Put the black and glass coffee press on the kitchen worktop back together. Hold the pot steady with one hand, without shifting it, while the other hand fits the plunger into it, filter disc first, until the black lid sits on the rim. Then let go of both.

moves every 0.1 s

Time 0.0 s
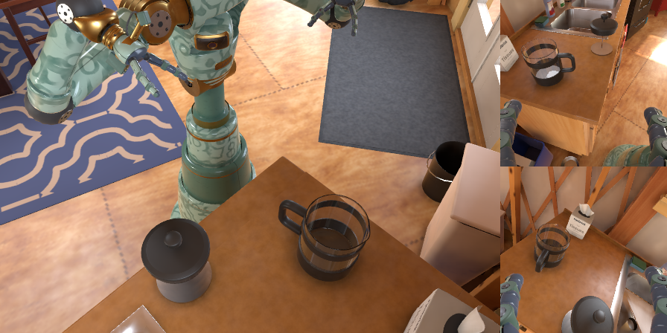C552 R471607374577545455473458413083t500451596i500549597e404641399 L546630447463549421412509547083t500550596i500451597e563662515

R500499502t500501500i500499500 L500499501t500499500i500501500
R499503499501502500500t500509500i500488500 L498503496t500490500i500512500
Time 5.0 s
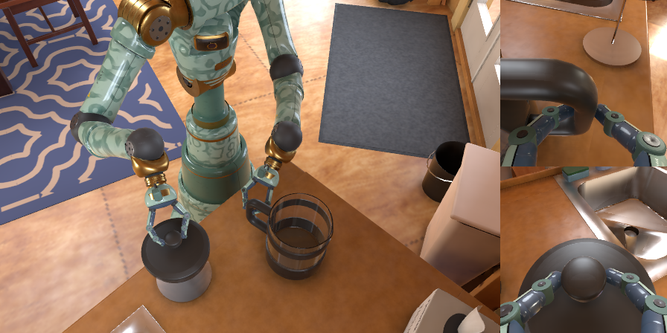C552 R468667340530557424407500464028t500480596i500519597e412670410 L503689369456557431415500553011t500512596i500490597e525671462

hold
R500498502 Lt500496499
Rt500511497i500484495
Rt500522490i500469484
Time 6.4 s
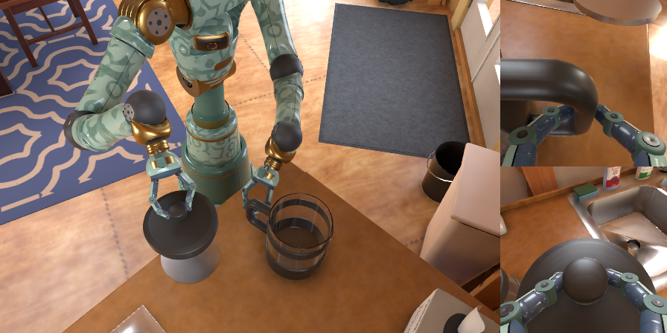C552 R474643341533558425408500460024t500483595i500518596e416659399 L503689369456557431415500553011t500512596i500490597e525671462

R520451506500495500500e519470474
R526456507500494500500e526474476
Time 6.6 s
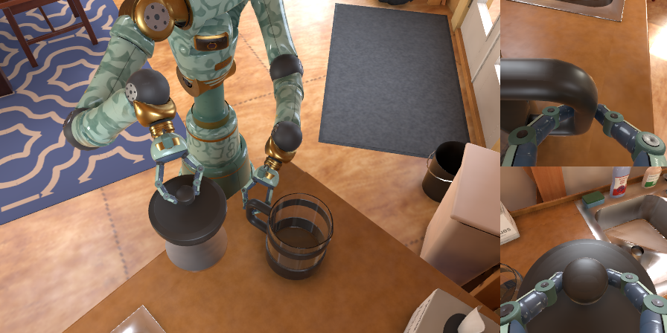C552 R478633342535558426410500457024t500483595i500518596e420653393 L503689369456557431415500553011t500512596i500490597e525671462

R534464509500493500500e534480479
R543476512499491500500e539489484
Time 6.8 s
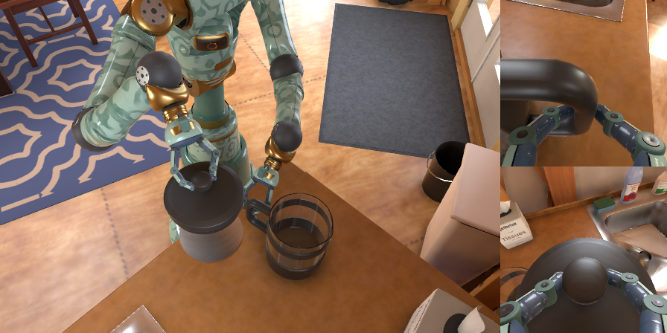C552 R486626344539558429412500452024t500483595i500518596e427648389 L503689369456557431415500553011t500512596i500490597e525671462

R548487513499490500500e540496489
R550494513500489499500e540499493
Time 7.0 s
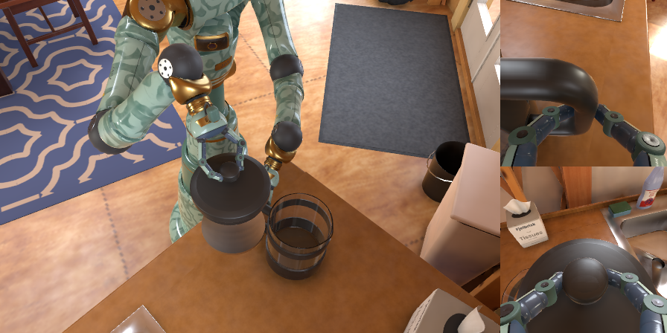C552 R497625346545558432416500445024t500483595i500518596e436647386 L503689369456557431415500553011t500512596i500490597e525671462

R549497513500489499500
R547498512500489500500
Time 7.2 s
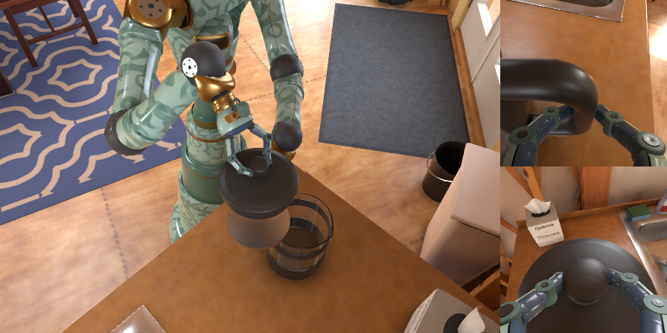C552 R508625349550558436421500438024t500483595i500518596e444647385 L503689369456557431415500553011t500512597i500490597e525671462

R542499511500491500500
R535499510499493500500
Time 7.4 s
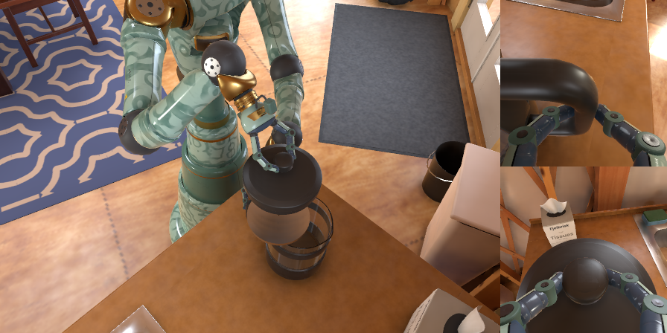C552 R517625351554558439425500433024t500483595i500518596e450646385 L503689369456557431415500553011t500512597i500490597e525671462

R527500508499494500500
R519501506500496499500
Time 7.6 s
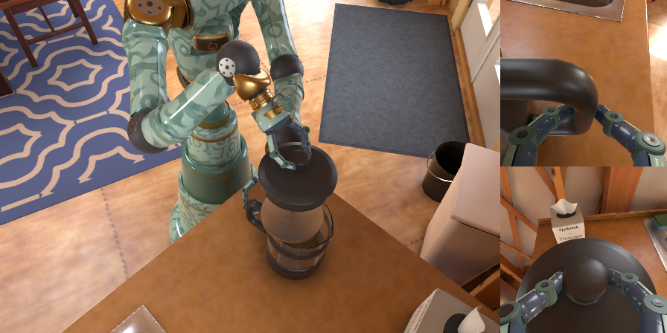C552 R522625352557558441428500430024t500483595i500518596e454645385 L503689369456557431415500553011t500512597i500490597e525671462

R514502505500498499500
R511504505500499500500
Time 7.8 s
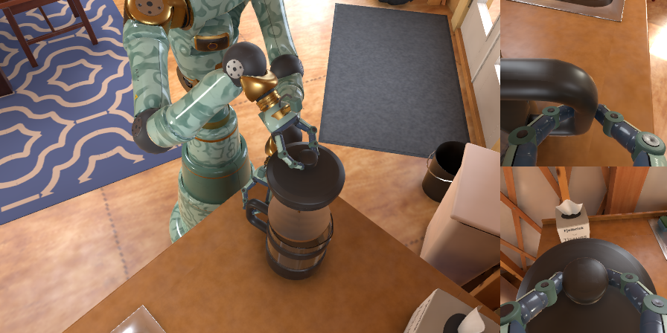C552 R525626353558557442429500430024t500483595i500518596e456646386 L503689369456557431415500553011t500512597i500490597e525671462

R508504504
R504501503
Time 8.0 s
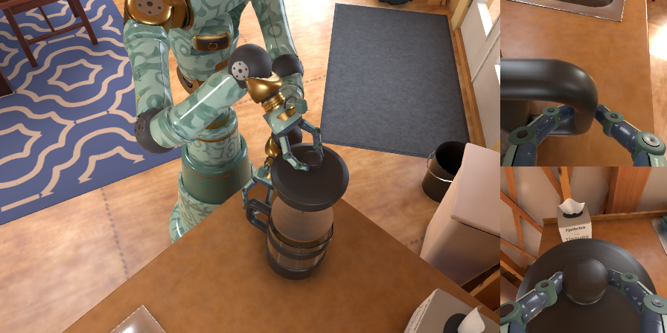C552 R527627353558558442429500430024t500483595i500518596e458646386 L503689369456557431415500553011t500512597i500490597e525671462

hold
hold
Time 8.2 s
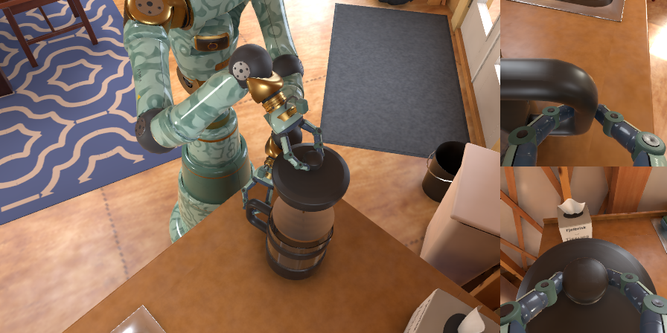C552 R527627353558558442429500430024t500483595i500518596e458646386 L503689369456557431415500553011t500512597i500490597e525671462

R499502501
R499506500
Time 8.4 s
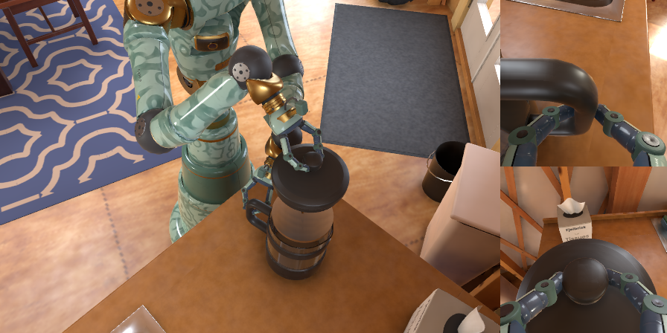C552 R527628353558558442429500430024t500483595i500518596e458646386 L503689369456557431415500553011t500512597i500490597e525671462

R499510501e499509503
R499512502
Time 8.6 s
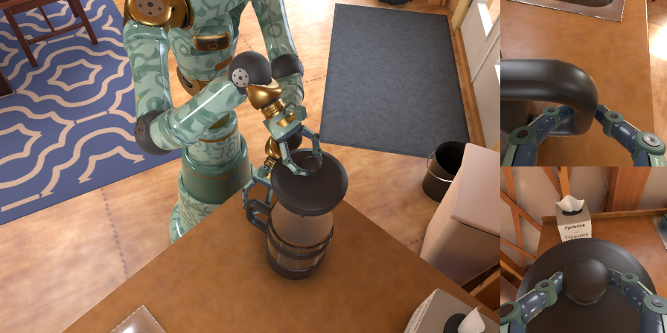C552 R527630353558558442429500430024t500483595i500518596e457648387 L503689369456557431415500553011t500512597i500490597e525671462

R500513502
R500517501
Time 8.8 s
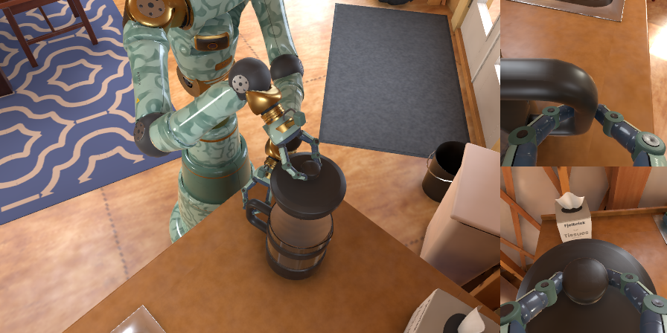C552 R527634353558558442429500430024t500483595i500518596e456650387 L503689369456557431415500553011t500512597i500490597e525671462

R500525502
R500532502
